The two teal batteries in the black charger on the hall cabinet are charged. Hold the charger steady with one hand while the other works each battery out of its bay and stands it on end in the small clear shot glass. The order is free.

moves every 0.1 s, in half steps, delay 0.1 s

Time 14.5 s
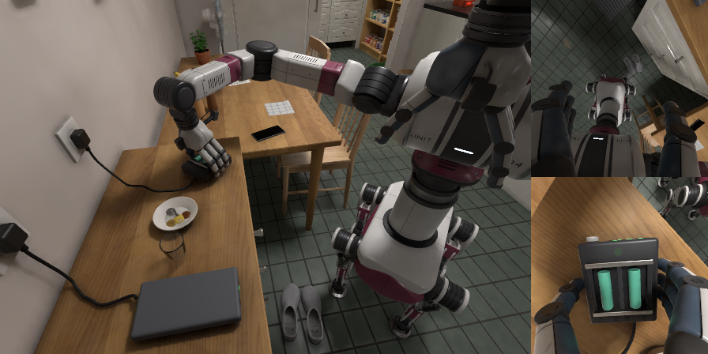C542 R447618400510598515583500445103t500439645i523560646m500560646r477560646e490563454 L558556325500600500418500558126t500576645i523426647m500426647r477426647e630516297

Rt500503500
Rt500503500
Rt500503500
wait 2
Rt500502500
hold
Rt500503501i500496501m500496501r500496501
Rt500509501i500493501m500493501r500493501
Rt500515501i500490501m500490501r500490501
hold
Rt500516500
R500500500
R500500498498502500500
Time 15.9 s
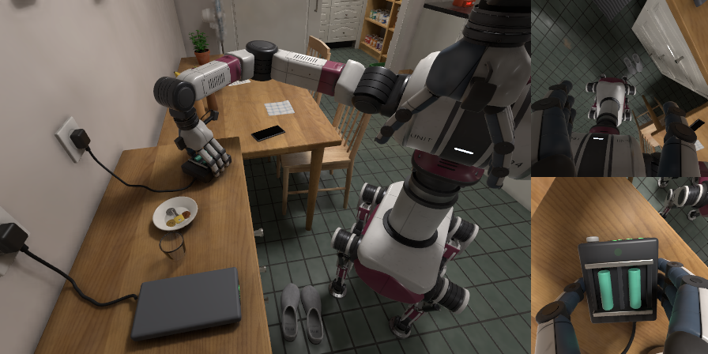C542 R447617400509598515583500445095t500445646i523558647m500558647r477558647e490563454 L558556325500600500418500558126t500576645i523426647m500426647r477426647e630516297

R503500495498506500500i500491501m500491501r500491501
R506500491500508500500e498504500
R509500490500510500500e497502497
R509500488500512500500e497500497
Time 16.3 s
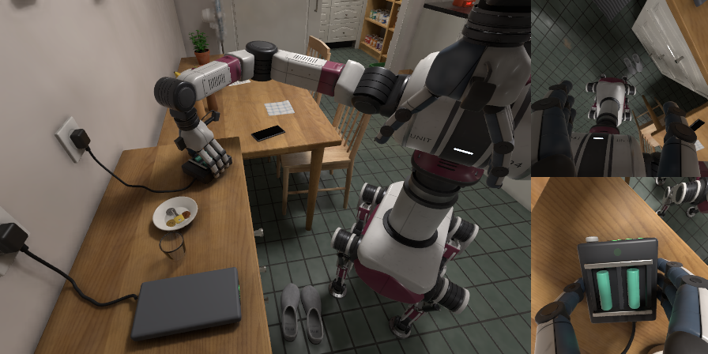C542 R448618399510598514581500441095t500444645i523557647m500557647r477557647e490563453 L558556325500600500418500558126t500576645i523426647m500426647r477426647e630516297

R510500484500516500500e497496497
R513500482500518500500e497496495
R515500479500520500500e497496495
R515500479498522500500
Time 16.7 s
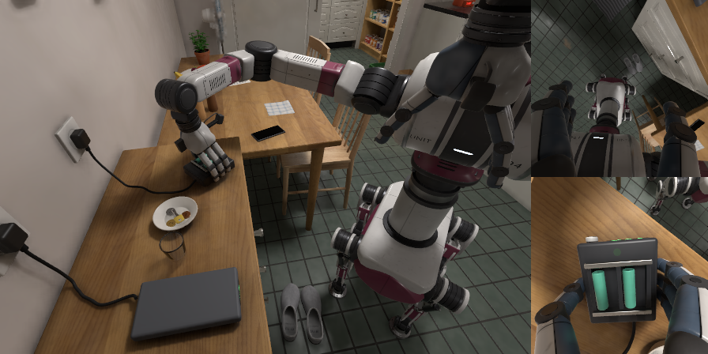C542 R450617395511598513574501432095t500444645i523557647m500557647r477557647e490563452 L558556325500600500418500558126t500576645i523426647m500426647r477426647e630516297

R518500478498524500500
R521500474500526500500
R521500472500528498500
R522500470499530498500
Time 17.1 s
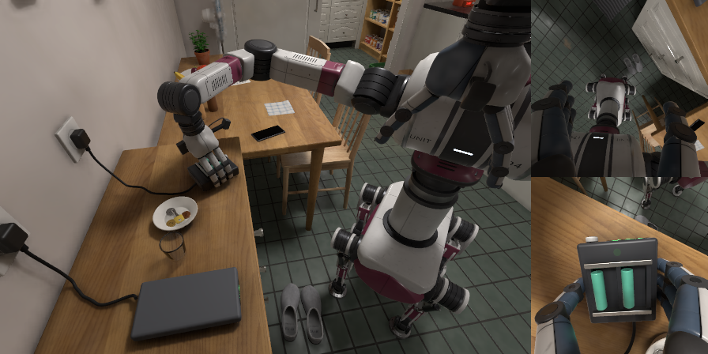C542 R454617390513598511560501420095t500444645i523557647m500557647r477557647e489562451 L558556325500600500418500558126t500576645i523426647m500426647r477426647e630516297

R522500470500532500500
R523500473500530500500i500494501m500494501r500494501
R521500474498528500500
R518500476498526500500
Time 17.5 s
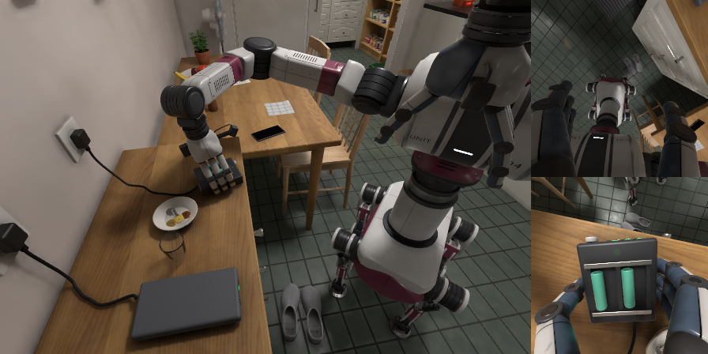C542 R459617384516598507541500409095t500444645i523557647m500557647r477557647e489560449 L558556325500600500418500558126t500576645i523426647m500426647r477426647e630516297

R518500478500524500500
R515500479500520500500
R514500483500518500500
R512500484500516500500
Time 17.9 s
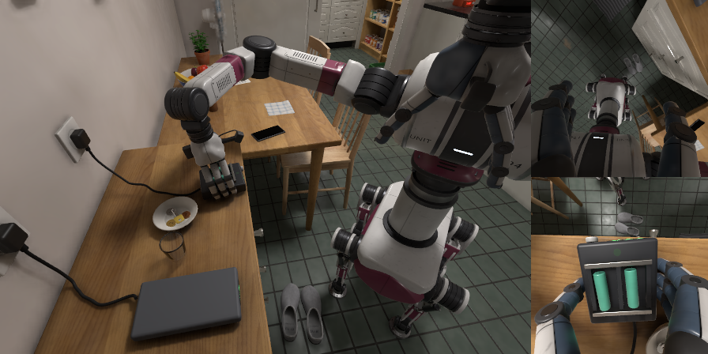C542 R462617380517598505525500403095t500444645i523557647m500557647r477557647e489559448 L558556325500600500418500558126t500576645i523426647m500426647r477426647e630516297

R510500486500514500500
R509500488500510500500
R506500491498508500500
R506500493498506500500
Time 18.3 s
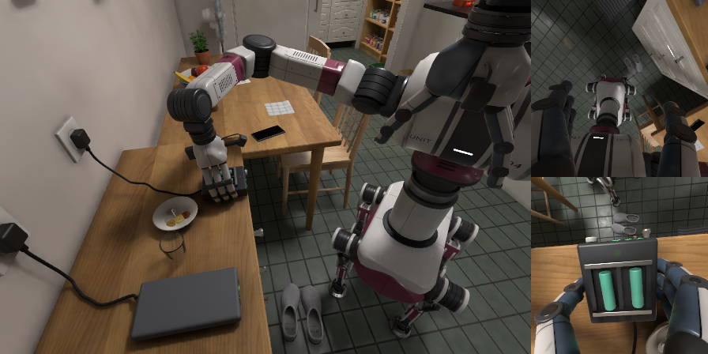C542 R464617377517599503516500401095t500444645i523557647m500557647r477557647e488558447 L558556325500600500418500558126t500576645i523426647m500426647r477426647e630516297

R503500495500504500500
hold
R500500498500502500500
hold
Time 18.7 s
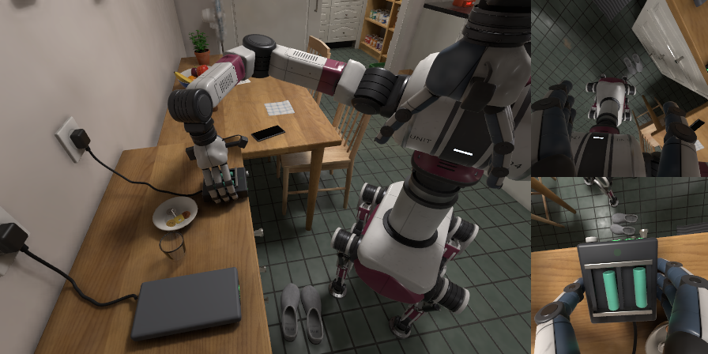C542 R464617376517599503514500401095t500444645i523557647m500557647r477557647e488558447 L558556325500600500418500558126t500576645i523426647m500426647r477426647e630516297

R500500500
hold
Rt500512501i500494501m500494501r500494501
Rt500504500i500498500m500498500r500498500
Rt500499500i500501500m500501500r500501500
Rt500498500i500502500m500502500r500502500
Rt500497500i500503500m500503500r500503500
Rt500496500i500504500m500504500r500504500
Rt500492500i500505500m500505500r500505500
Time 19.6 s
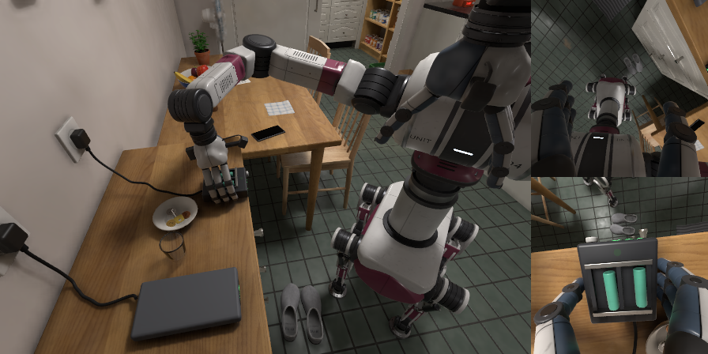C542 R464617376517599502513500401100t500442645i523559647m500559647r477560647e488558447 L558556325500600500418500558126t500576645i523426647m500426647r477426647e630516297

Rr500503500
hold
Rr500501500
R500496500
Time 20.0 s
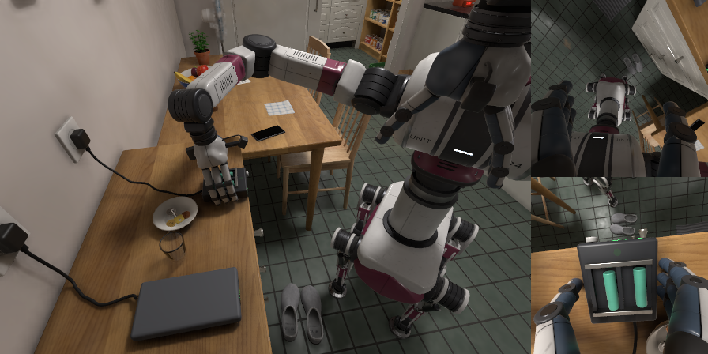C542 R464617376517599502513500401112t500435645i523564647m500564647r477564647e488558447 L558556325500600500418500558126t500576645i523426647m500426647r477426647e630516297

R500480500e498502501
R500460500
R502446500
R500440500
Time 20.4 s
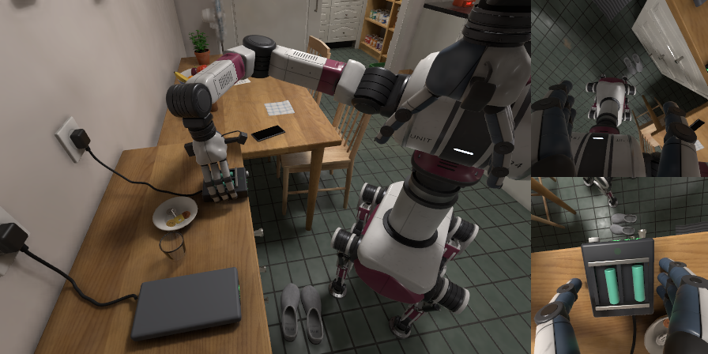C542 R464613376517599502513500401113t500434645i523564647m500564647r477565647e489558447 L558556325500600500418500558126t500576645i523426647m500426647r477426647e630516297

R498446500
R500458500
R502476500
R500492500
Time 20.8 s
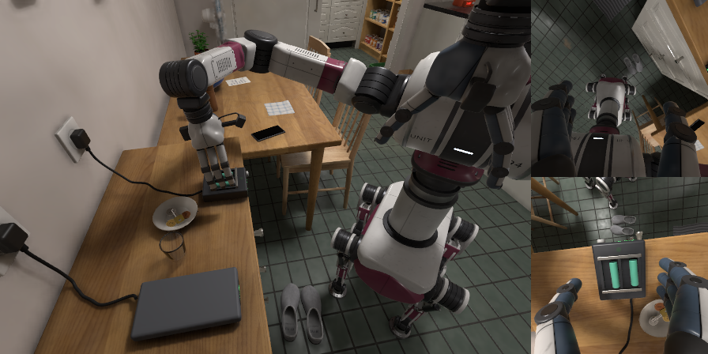C542 R465602377517599502513500401113t500434645i523564647m500564647r477565647e489554446 L558556325500600500418500558126t500576645i523426647m500426647r477426647e630516297

hold
hold
hold
Ri500503499r500502499
Rt500497500i500513497m500503500r500511497
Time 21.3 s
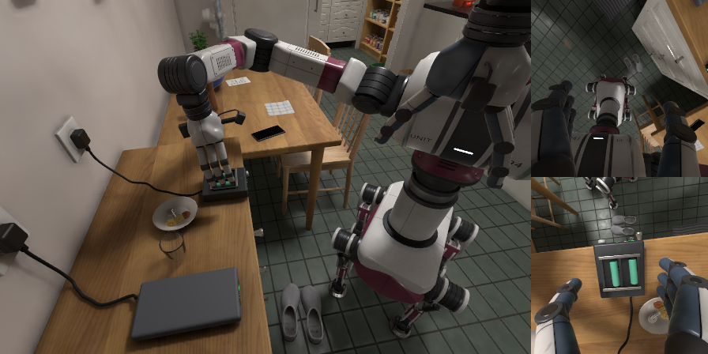C542 R465601377517599502513500401113t500434645i523564647m500564647r477565647e489554446 L558556325500600500418500558126t500576645i523426647m500426647r477426647e630516297

Rt500494500i500524492m500506500r500525491
Rt500492500i500530487m500508499r500527489
Rt500493500m500507500r500526486
Ri500513491m500504500r500516489
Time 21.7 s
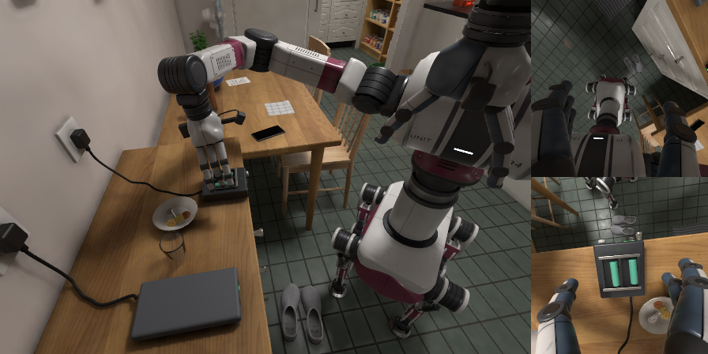C542 R465601377517599502513500401126t500427645i523592638m500571647r477589638e489554446 L558556325500600500418500558126t500576645i523426647m500426647r477426647e630516297

Ri500508493r500510493
hold
Ri500504497
Rt500509500m500491500 L498502501499504504500t500491500i500509500m500509500r500509500
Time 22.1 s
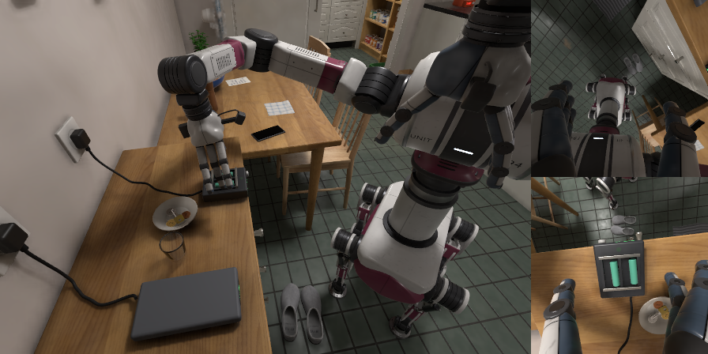C542 R465601377517599502513500401126t500424645i523602630m500574647r477603629e489554446 L558556325500600500418500558126t500576645i523426647m500426647r477426647e630516297

Rt500512500m500488500 L495504505497510514500t500488500i500512500m500512500r500512500
R498500500500500498500t500511499m500489499 L489508510495516521500t500489500i500511500m500511500r500511500
R498500500501500496500t500509499m500490499 L482514514495520530500t500491499i500511499m500511499r500511499
R498502501501498496500t500508500m500489500 L473520518494524533500t500493500i500511500m500511500r500511500
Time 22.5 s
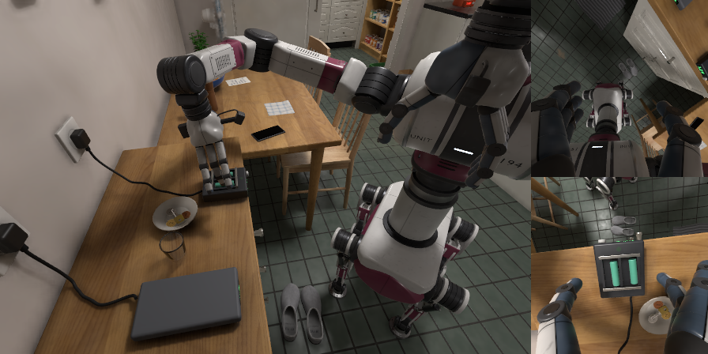C542 R464601376518598502513500401108t500436645i523603629m500562647r477603629e489553446 L556557326489599498424493564108t500564645i523438647m500438647r477438647e633516296

R498504501501498496500t500507500m500488500 L468522521493526535500t500494500i500511500m500511500r500511500
R496502501501500494500t500507500m500488500 L465524524493526535500t500494500i500512500m500512500r500512500
R496502501501500494500t500507500m500488497 L463526524493526535500t500493500i500512500m500512500r500512500
R496502501499498494500t500507499m500488491 L461528523493526535500t500492499i500512500m500512500r500512500
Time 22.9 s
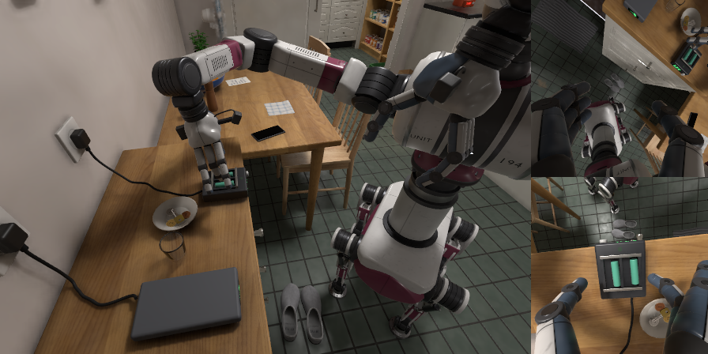C542 R464602377522598503514500401087t500444645i523603629m500548647r477603629e489553445 L548562331464593497441479578087t500557646i523452647m500452647r477452647e636518291

R494502501500498492500t500508500m500487486 L461528525493526535500t500491499i500512500m500512500r500512500
R493502502502500490500t500509499m500489487 L461528525493526535500t500490500i500512500m500512500r500512500
R493504502502500490500t500509496m500489492 L459530525493526537500t500490500i500512500m500512500r500512500
R493504502502498492500t500510492m500490497 L457532524493526537500t500489500i500512500m500512500r500512500
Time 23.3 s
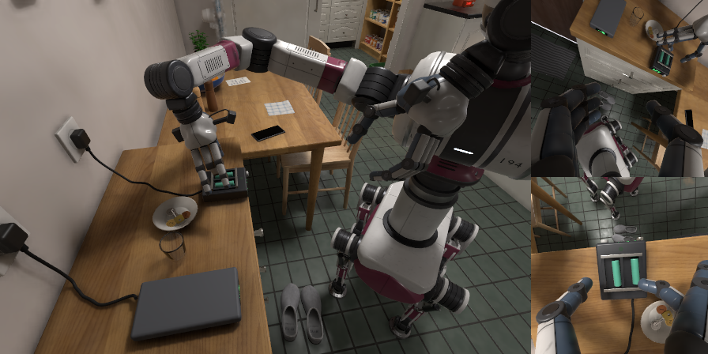C542 R463602377528596504514500401062t500452645i523603629m500531632r477603629e488552443 L539568336441581501463472589064t500548645i523466647m500466647r477466647e637522287

R493504502502498492500t500509489m500494499 L456532526493526535500t500490500i500512500m500512500r500512500
R493504502500498490500t500513487m500495500 L456532526491526535500t500488500i500512500m500512500r500512500
R493504502500498490500t500511491m500495500 L456534528493526535500t500488500i500505500m500505500r500505500
R493504502502498490500t500509495 L454534528493526537500t500488500i500506500m500506500r500506500
